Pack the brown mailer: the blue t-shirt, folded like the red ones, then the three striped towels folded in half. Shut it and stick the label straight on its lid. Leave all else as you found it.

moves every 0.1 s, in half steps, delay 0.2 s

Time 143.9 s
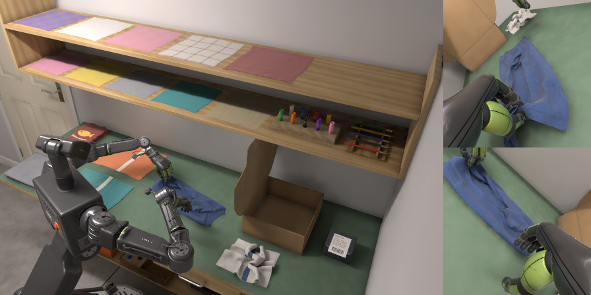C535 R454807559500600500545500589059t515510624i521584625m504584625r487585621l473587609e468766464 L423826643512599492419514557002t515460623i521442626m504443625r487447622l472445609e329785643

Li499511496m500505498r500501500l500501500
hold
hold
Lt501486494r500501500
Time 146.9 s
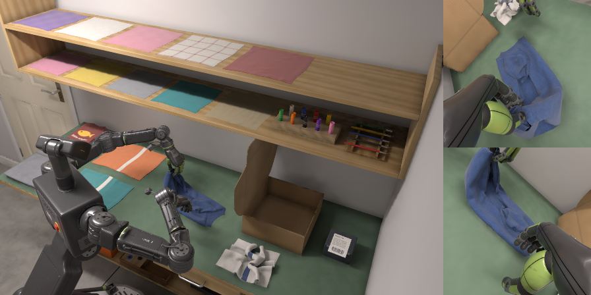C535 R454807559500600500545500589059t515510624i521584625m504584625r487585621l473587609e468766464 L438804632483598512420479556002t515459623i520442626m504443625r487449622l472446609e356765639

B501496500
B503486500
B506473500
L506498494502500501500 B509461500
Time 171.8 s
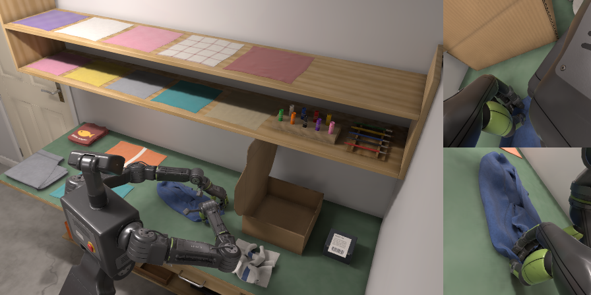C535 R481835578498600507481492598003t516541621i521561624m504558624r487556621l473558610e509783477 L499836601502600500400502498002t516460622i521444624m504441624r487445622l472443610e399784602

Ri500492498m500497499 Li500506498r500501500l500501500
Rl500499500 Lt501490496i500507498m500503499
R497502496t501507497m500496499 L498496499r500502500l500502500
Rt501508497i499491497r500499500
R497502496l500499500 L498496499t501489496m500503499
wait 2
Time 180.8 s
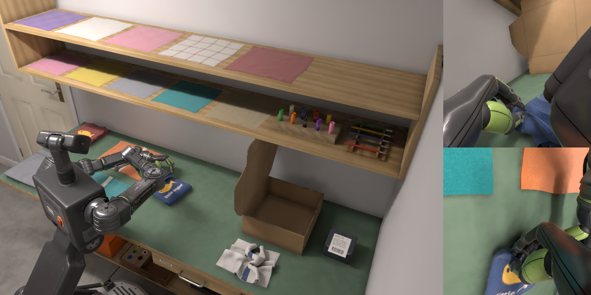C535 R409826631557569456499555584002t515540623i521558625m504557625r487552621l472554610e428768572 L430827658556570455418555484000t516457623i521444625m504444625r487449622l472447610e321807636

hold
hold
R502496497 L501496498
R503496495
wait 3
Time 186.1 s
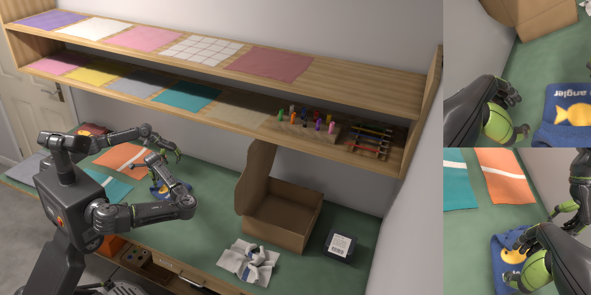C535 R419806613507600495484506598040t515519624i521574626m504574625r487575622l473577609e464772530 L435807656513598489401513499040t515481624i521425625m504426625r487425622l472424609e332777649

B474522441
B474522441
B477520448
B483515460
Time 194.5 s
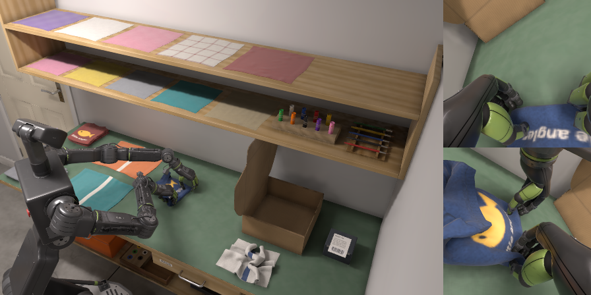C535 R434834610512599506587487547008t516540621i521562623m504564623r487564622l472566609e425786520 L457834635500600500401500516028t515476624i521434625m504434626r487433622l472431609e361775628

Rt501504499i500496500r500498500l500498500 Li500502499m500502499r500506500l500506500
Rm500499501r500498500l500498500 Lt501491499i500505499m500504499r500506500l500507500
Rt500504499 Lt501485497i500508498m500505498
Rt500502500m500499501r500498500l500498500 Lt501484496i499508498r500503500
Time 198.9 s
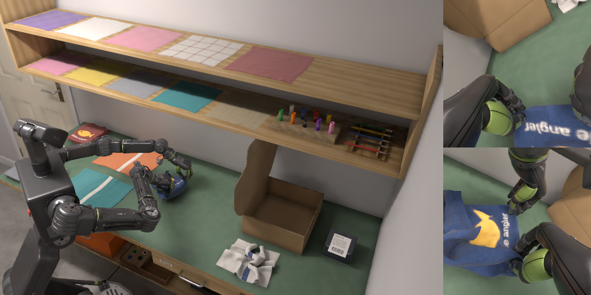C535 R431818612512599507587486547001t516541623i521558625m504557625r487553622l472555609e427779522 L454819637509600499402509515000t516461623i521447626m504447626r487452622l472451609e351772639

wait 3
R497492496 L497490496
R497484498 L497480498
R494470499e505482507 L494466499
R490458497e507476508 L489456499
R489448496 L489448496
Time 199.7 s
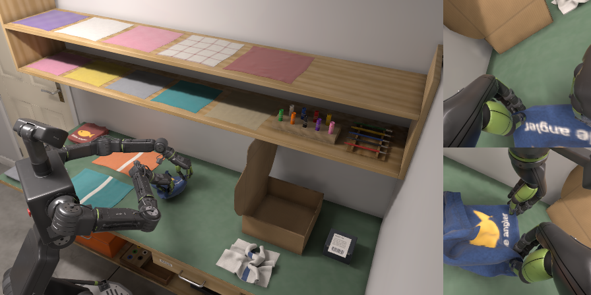C535 R431816612512599507587486547001t516541623i521558625m504557625r487553622l472555609e428778523 L454816637509600499402509515000t516461623i521447626m504447626r487452622l472451609e351770640

R489442496 L488444498
R490442494500498500500 L485442498501496498500
R491444491499496497500 L480442498499492497500
R492446489500494496500 L479444497500490496500e478474522
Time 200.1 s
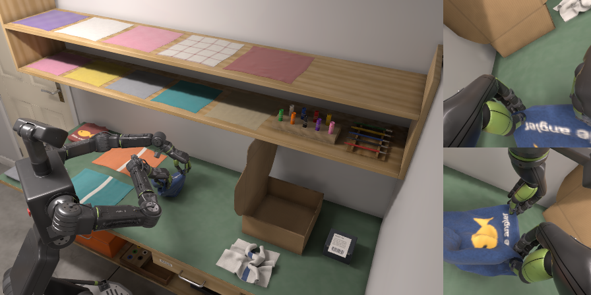C535 R429805612513599507587486547001t516541623i521558625m504557625r487553622l472555609e429773524 L451806637509600499402509515000t516461623i521447626m504447626r487452622l472451609e348766643

R493446487501492494500 L479446497501488494500e477476521
R493448484499492493500 L477448496499486493500
R494450483499492493500e514470492 L475450495499484493500
R495452481501490494500 L475452495499484493500
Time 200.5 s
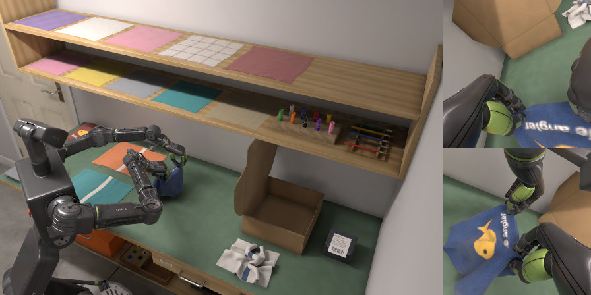C535 R428794610516598508584482551001t516541623i521558625m504557625r487553622l472555609e431768524 L447794637513599500401513507000t516461623i521447626m504447626r487452622l472451609e342761648

R496454482499490493500 L473452494499482493500
R495456481499488493500 L470456492498482492500
R496456479500488491500 L468456491499480490500
R497460477500488491500 L468458491500478491500
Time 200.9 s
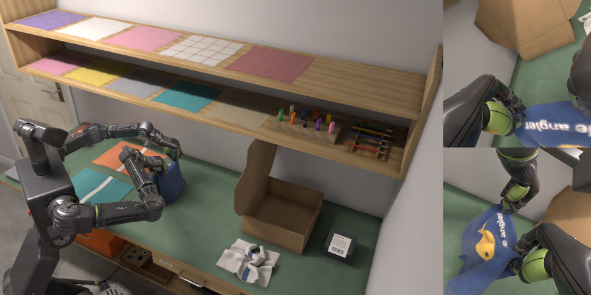C535 R427784606521597509579478557001t516541623i521558625m504557625r487553622l472555609e434762521 L442784636519598501402519494000t516461623i521447626m504447626r487452622l472451609e336759652

R498464478500488491500 L469462490500480491500
R499476486500492496500 L482478492499488493500
R498490495501496498500 L493492496
hold
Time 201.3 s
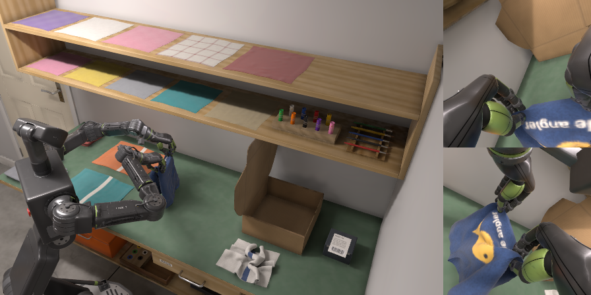C535 R426776602526596512572473564001t516541623i521558625m504557625r487553622l472555609e436759518 L436776635526596504406527479000t516461623i521447626m504447626r487452622l472451609e332758654

hold
hold
hold
R498498495 L500498496
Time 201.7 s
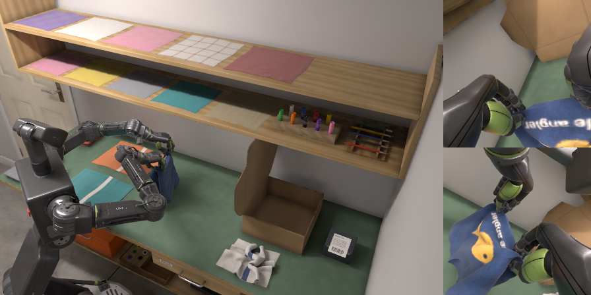C535 R426776603526596512571472565001t516541623i521558625m504557625r487553622l472555609e436759518 L435776635527596504406527479000t516461623i521447626m504447626r487452622l472451609e331758654

R498498495 L501498494501500503500
hold
L499498497500500500500
hold
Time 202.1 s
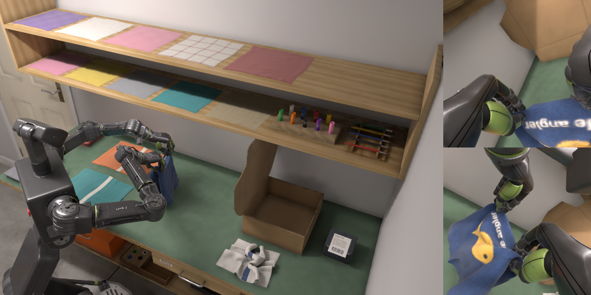C535 R426776602527596512571472565001t516541623i521558625m504557625r487553622l472555609e436759518 L436776635526597504406526479000t516461623i521447626m504447626r487452622l472451609e332758653

hold
hold
hold
hold
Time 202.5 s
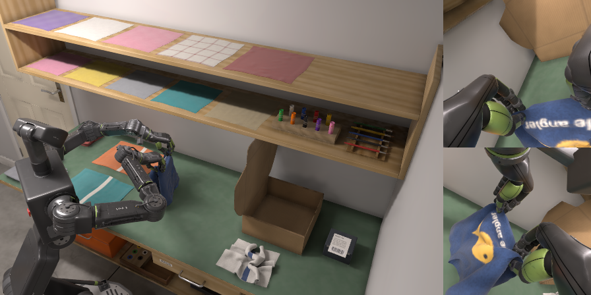C535 R426776602526596512571472564001t516541623i521558625m504557625r487553622l472555609e436759518 L436776635526596504406526479000t516461623i521447626m504447626r487452622l472451609e332758653

hold
hold
hold
hold
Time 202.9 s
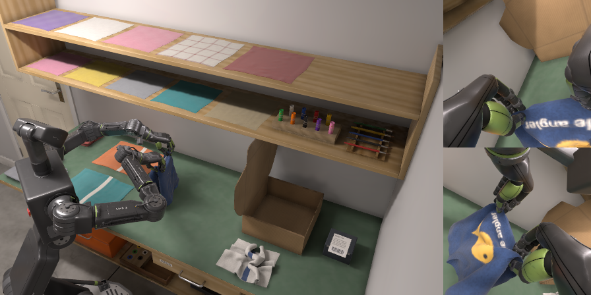C535 R426776602526596512571472564001t516541623i521558625m504557625r487553622l472555609e436759518 L436776635526597504406526479000t516461623i521447626m504447626r487452622l472451609e332758653

hold
hold
hold
hold
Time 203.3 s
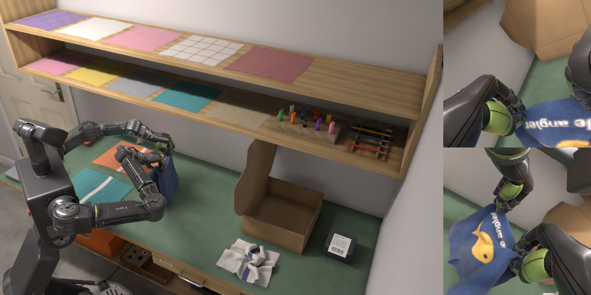C535 R426776602526596512571472564001t516541623i521558625m504557625r487553622l472555609e436759518 L436776635526597504406526479000t516461623i521447626m504447626r487452622l472451609e332758653

hold
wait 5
L499496497e510532490
Le518558480
Le522566473
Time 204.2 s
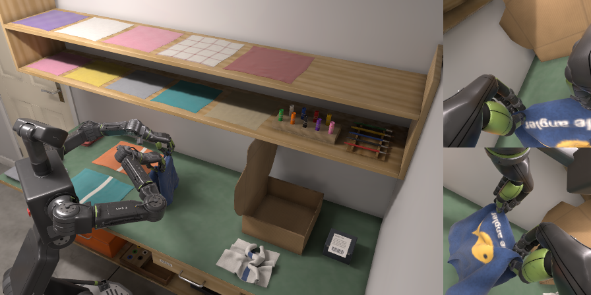C535 R426776602526596512571472564001t516541623i521558625m504557625r487553622l472555609e436759518 L436776635526596504406526479000t516461623i521447626m504447626r487452622l472451609e333761653

L500496500e525564468
L500496500501498498500e526564462
L498498499e529562456
L498498499e531558453
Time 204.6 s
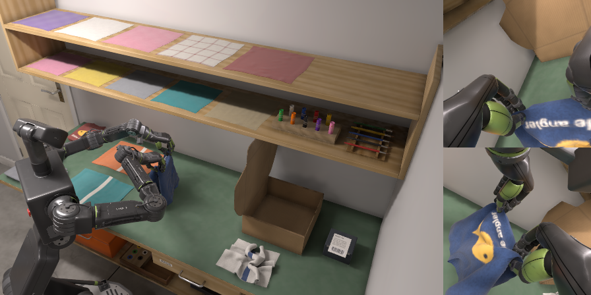C535 R426776602526596512571472564001t516541623i521558625m504557625r487553622l472555609e436759518 L436776635526596504406526479000t516461623i521447626m504447626r487452622l472451609e337775646

L498498499e534554448
L498498499e537548442
L498498499e539544437
L498498499500498500500e541538434
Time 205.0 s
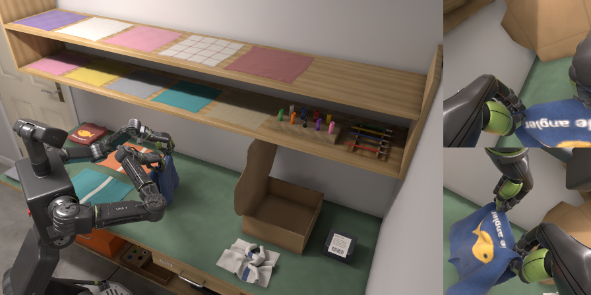C535 R426776602526596512571472565001t516541623i521558625m504557625r487553622l472555609e436759518 L436776635526596504406527479000t516461623i521447626m504447626r487452622l472451609e344787635

L498498499e542530432
L498498499e540522433
L498498499e527512456
L498498499e511502483
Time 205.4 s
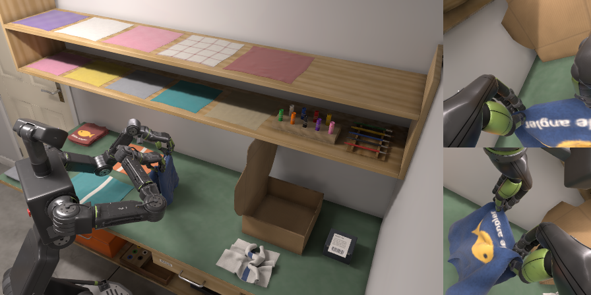C535 R426776602526596512571472564001t516542623i521558625m504557625r487553622l472555609e436759518 L436776635527596504406527479000t516461623i521447626m504447626r487452622l472451609e353794621

L498498499502500501500
hold
hold
L498496499
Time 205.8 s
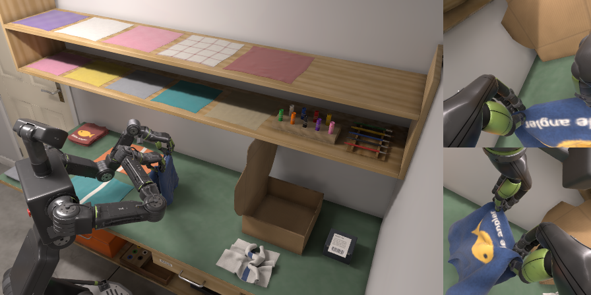C535 R426776602526596512571472564001t516542623i521558625m504557625r487553622l472555609e436759518 L436776635526596504406526479000t516461623i521447626m504447626r487452622l472451609e354794618

Re490532506
Re475568516
Re463586521
R497500498e457582524
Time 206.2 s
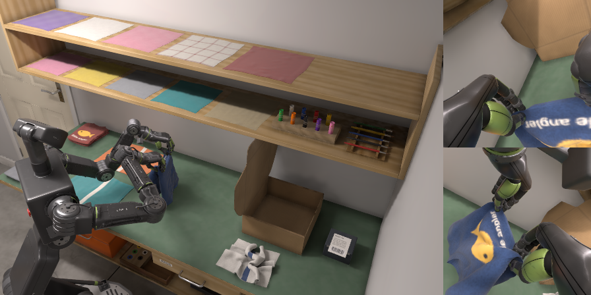C535 R426776602526596512571472564001t516542623i521558625m504557625r487553622l472555609e434766519 L436776635526596504406526479000t516461623i521447626m504447626r487452622l472451609e354794618

Re450576527
R497498498e445570529
Re438564530
Re433558529
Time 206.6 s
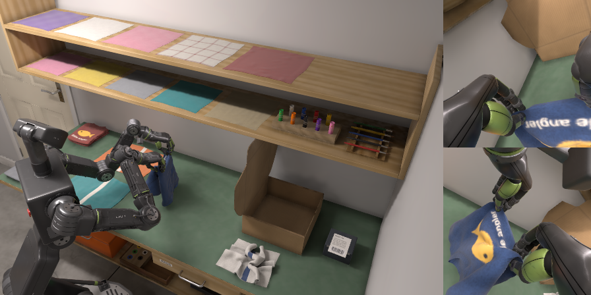C535 R426776602526596512571472564001t516542623i521558625m504557625r487553622l472555609e423783525 L436776635526596504406526479000t516461623i521447626m504447626r487452622l472451609e354794618

Re430552532
Re451534523
hold
hold
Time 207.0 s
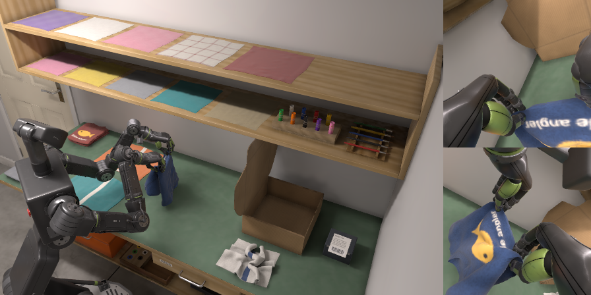C535 R426776602526596512571472564001t516542623i521558625m504557625r487553622l472555609e410794531 L436776635526596504406526479000t516461623i521447626m504447626r487452622l472451609e354794618

R499498497500500500500
hold
hold
hold
hold
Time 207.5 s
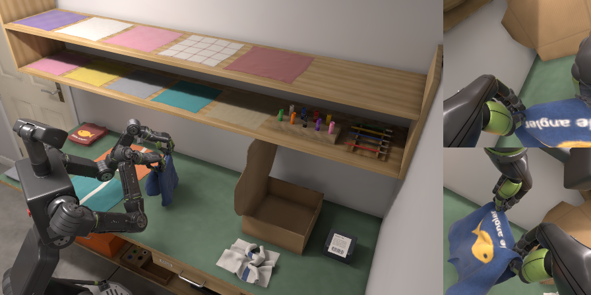C535 R426776602526596512571472564001t516542623i521558625m504557625r487553622l472555609e410794531 L436776635526596504406526479000t516461623i521447626m504447626r487452622l472451609e354794618

hold
R498496495500498500500 L497494496500496500500
R499492493499496497500e514492492 L493492496499494497500e492498510
R500488488500494496500e524488486 L488486493498490495500e485500519
R500482488500490496500e527486485 L483484493498484495500e481500522
R499480486499488493500e527486485 L480480491498480492500e481498522
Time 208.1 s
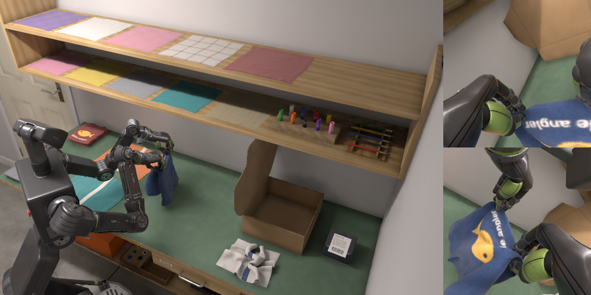C535 R427775601528595513569471566001t516542623i521558625m504557625r487553622l472555609e412792530 L434775634528596505407528475000t516461623i521447626m504447626r487452622l472451609e352794620

R500478484498486492500e529484482 L477478487498478492500e481498522
R501480482498486492500e527484481 L476480486498478492500e484496521
R502480485499486493500e525486480 L477478487496478491500e487494520
R501480487499486493500e526484478 L477480487496478491500e490492517
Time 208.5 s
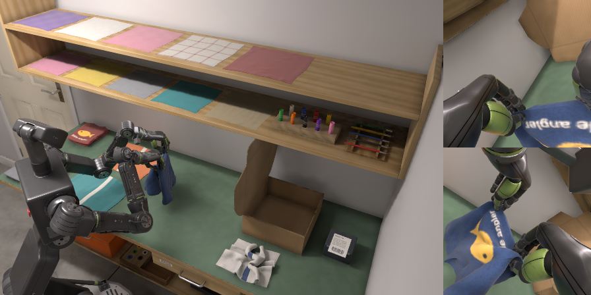C535 R427771599532594514560468573001t516542623i521558625m504557625r487553622l472555609e418789526 L430771632533594508415533460000t516461623i521447626m504447626r487452622l472451609e348794625

R502480485499486493500e526484478 L477480487496476491500e498496508
R502482485498486492500e524484477 L476480485498476492500
R502482485499486490500e524484477 L476482485498478492500
R501482487500486491500e524484474 L476484485496478491500e504496500
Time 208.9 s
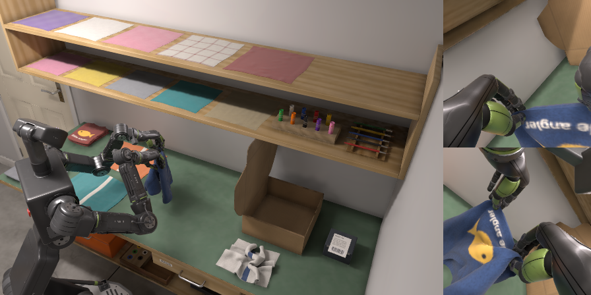C535 R427767596536592517550466579001t516542623i521558625m504557625r487553622l472555609e424786521 L426767630538592512426538445000t516461623i521447626m504447626r487452622l472451609e347793626

R501484487499486493500e524484474 L476486485495478493500e501488510
R501484489499486493500e522482473 L476484485497476494500e506488506
R501486489498486492500e521484475 L476486485498476492500
R500488488498486492500e514490478 L477486483498478492500
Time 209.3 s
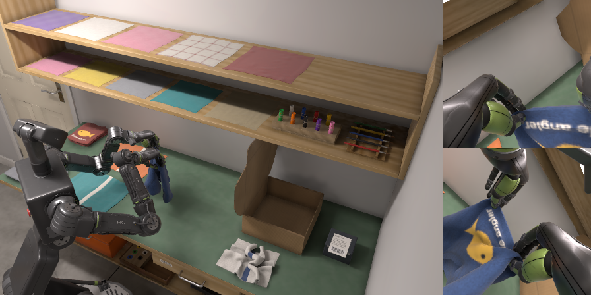C535 R428764594540589521539463584001t516542623i521558625m504557625r487553622l472555609e429782516 L421764627541590516439540432000t516461623i521447626m504447626r487452622l472451609e348792627

R500488488499486493500e512494479 L478486481496478491500e525510463
R499488490499486493500e509496480 L477486483496476491500e540538403
R501488489499486493500 L476492485497476494500e540544383
R501488489499486493500 L475494484497476494500e529528402
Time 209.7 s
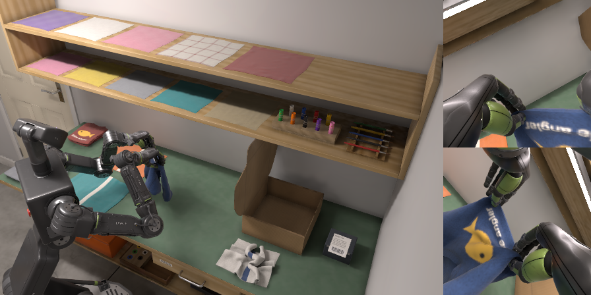C535 R428762593543587524528462588001t516542623i521558625m504557625r487553622l472555609e431780512 L417761624545587521454543422000t515461623i521447626m504447626r487453622l472451609e354796616

R500492491498486492500 L476492485498476492500e520516422
R498492495498488492500 L478492486498478492500e514510437
R498492495499490493500 L482494488498480495500e511506451
R498494495500492496500 L486496492499486497500e506502469
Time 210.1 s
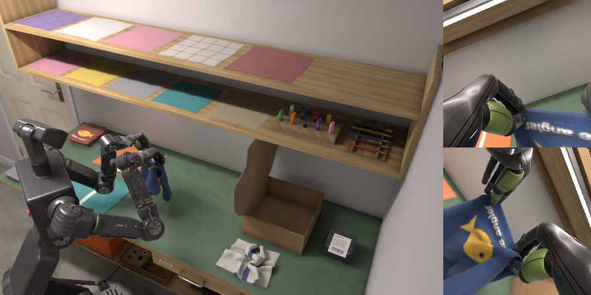C535 R429760591545585528516462591001t517542623i521558625m504557625r487553622l472555609e433779508 L412760620546585527471543415000t515461623i521447626m504447626r487453622l472451609e359800598

L491496495499492497500e503500483
R498498499500498500500
Rt500511496
hold
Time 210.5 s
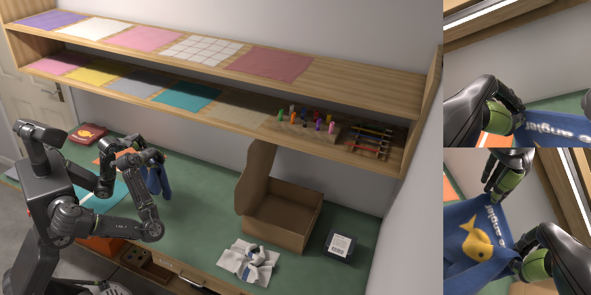C535 R429759590546584530512461591001t517542623i521558625m504558625r487553622l472555609e433779506 L411759619546584529478543413000t515461623i521447626m504447626r487453622l472451609e360801594

hold
Ri500491497
hold
hold
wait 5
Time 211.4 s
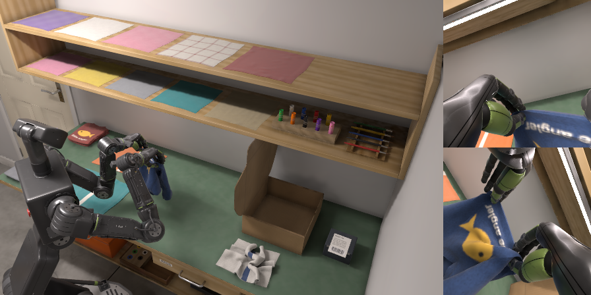C535 R429759591545584530512461591001t517542623i522558625m504558625r487553622l472555609e433780506 L411759619546584530477543413000t515461623i521447626m504447626r487453622l472451609e360801594

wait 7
Re484522516
Re466542536
R497498501e453550547
Re447548551
Re444544551
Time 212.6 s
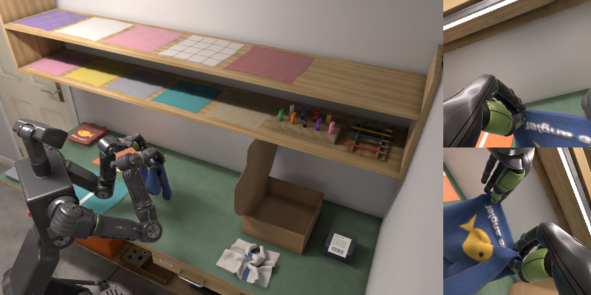C535 R429759591545584530512461591001t517542623i522558625m504558625r487553622l472555609e427787513 L411759619546584530477543413000t515461623i521447626m504447626r487453622l472451609e360801594

R497498498499500497500e442538550
Re445530545
hold
hold
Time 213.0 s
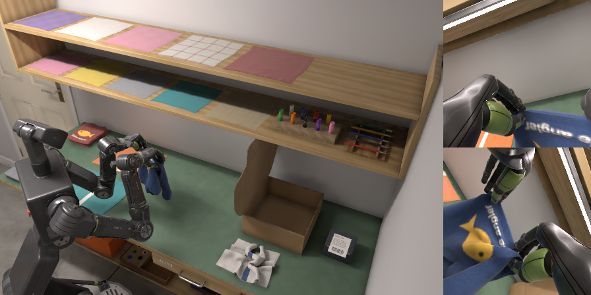C535 R429759591546584530511461591001t517542623i522558625m504558625r487553622l472555609e415795523 L411759619546584530477543413000t515461623i521447626m504447626r487453622l472451609e360801594

hold
hold
B500498502
B498492507
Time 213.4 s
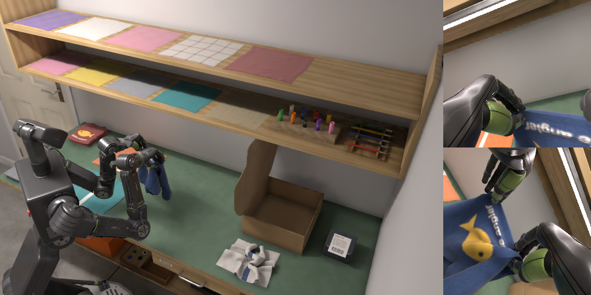C535 R429759591546584530512461591001t517542623i522558625m504558625r487553622l472555609e414795524 L411759619546584529477543413000t515461623i521447626m504447626r487453622l472451609e360801594

B496482514
B494473522
B493464529
B492456536
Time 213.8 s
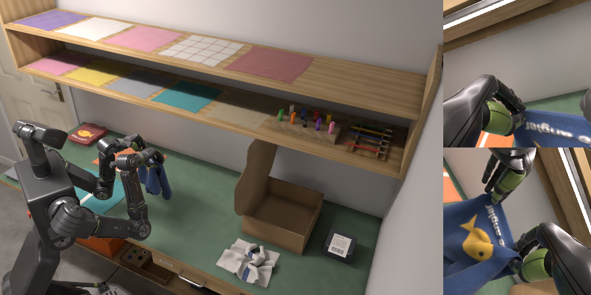C535 R428759589545584531508462592001t517542623i522558625m504558625r487553622l472555609e417795521 L409759617545584531481543412000t515461623i521447626m504447626r487453622l472451609e360801588

L500498496 B491449541
B490445545
B490441549
B490438551
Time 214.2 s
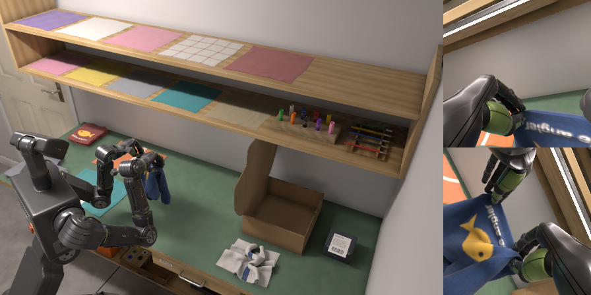C535 R430759580541584536497461592001t517542623i522558625m504558625r487553622l472555609e426795512 L407759605541584536492543410000t515461623i521447626m504447626r487453622l472451609e361801572

B489436552
B489436552
Ri499490497 B489438551
B490441549
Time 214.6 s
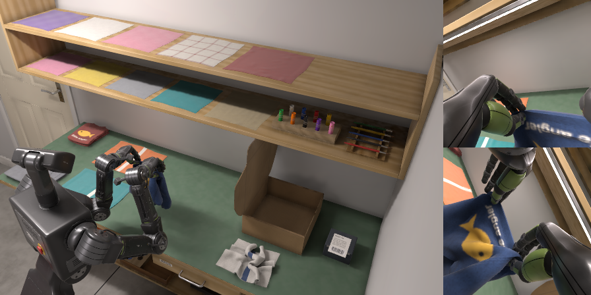C535 R432759571535584542482461591001t517542623i522559625m504558625r487553622l472555609e439795503 L406759592535584542506543410000t515461623i521447626m504447626r487453622l472451609e365801552

Rr500499500 B491445545
Rl500499500 B491450541
Rt500512495 B492457535
B493465529
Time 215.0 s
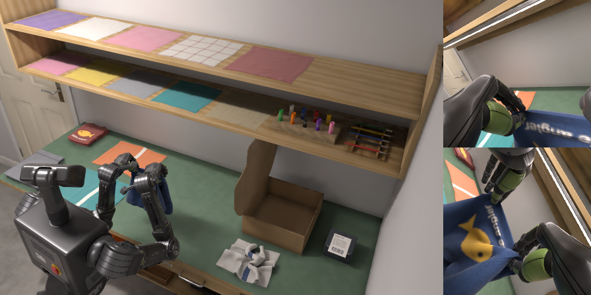C535 R436759562528584547470461587001t517542623i521558626m504558625r487552622l472555609e451795496 L407759580528584547518543412000t515461623i521447626m504447626r487453622l472451609e372801535

B495474521
B497484514
B499492507
B499496502
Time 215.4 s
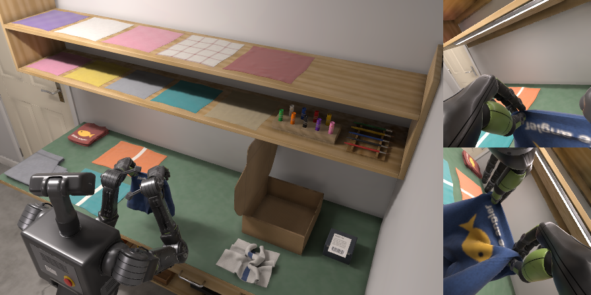C535 R438759558525584549464461585001t517542623i521558626m504558625r487552622l472554609e458795494 L408759574525584549524543413000t515461623i521447626m504447626r487453622l472451609e376801527

B500493499
B500486499
B500478500
B500471500
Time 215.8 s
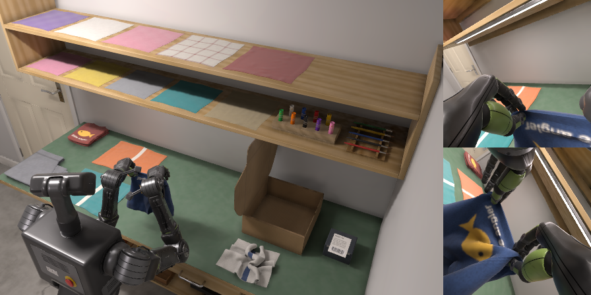C535 R439759558525584549464462585001t517542623i521558626m504558625r487552622l472554609e461795492 L409759573525584548525543413000t515461623i521447626m504447626r487453622l472451609e379801525

B500466500
B500460500
B500455500
B500450500
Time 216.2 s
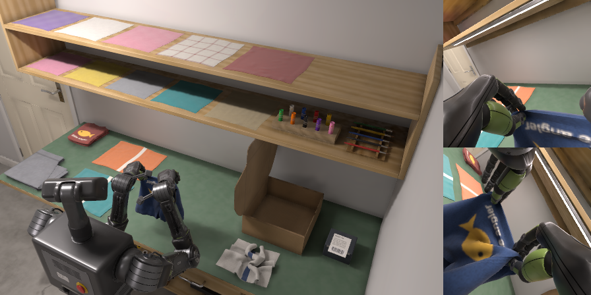C535 R453759551525584549464461585001t517542623i521558626m504558625r487552622l472554609e474795485 L423759566525584549524543413000t515461623i521447626m504447626r487453622l472451609e392801518

B500446500
B500443500
B500439500
B500437500
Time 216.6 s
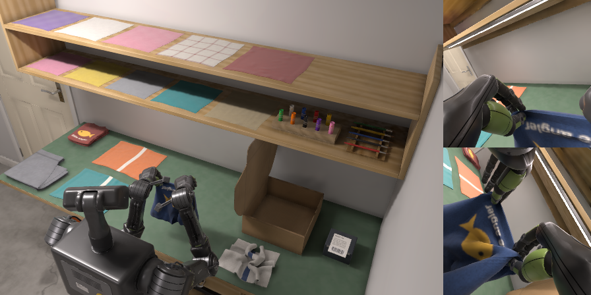C535 R473759540525584549464461585001t517542623i521558626m504558625r487552622l472554609e494795475 L443759556525584549524543413000t515461623i521447626m504447626r487453622l472451609e412801508

B500435501
B500434500
B500433500
B500435500
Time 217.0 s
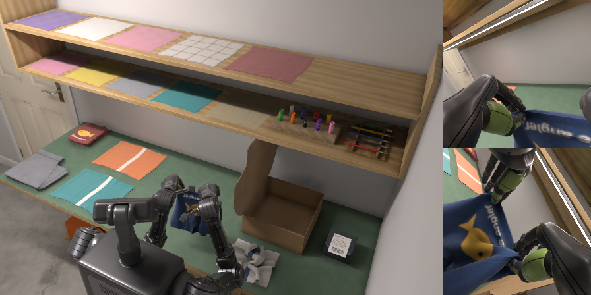C535 R498759528525584549464461585001t517542623i521558626m504558625r487552622l472554609e519795462 L468759543525584549525543413000t515461623i521447626m504447626r487453622l472451609e437801495

B500435500
B500437500
B500440501
B500443500
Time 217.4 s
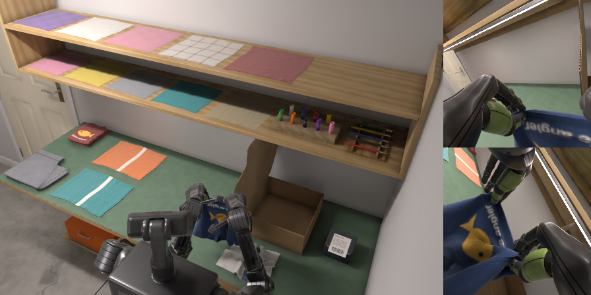C535 R524759514525584549464461585001t517542623i521558626m504558625r487552622l472554609e544795449 L494759530525584549524543413000t515461623i521447626m504447626r487453622l472451609e462801482

B500446500
B500450500
B500455500
B500460500
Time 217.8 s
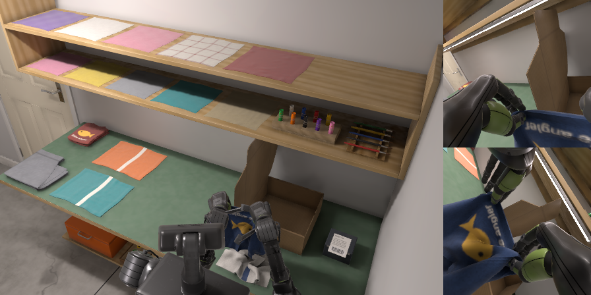C535 R545759504525584549464461585001t517542623i521558626m504558625r487552622l472554609e565795439 L515759519525584549525543413000t515461623i521447626m504447626r487453622l472451609e483801472

B500466500
B500473500
B500479500
B500485500
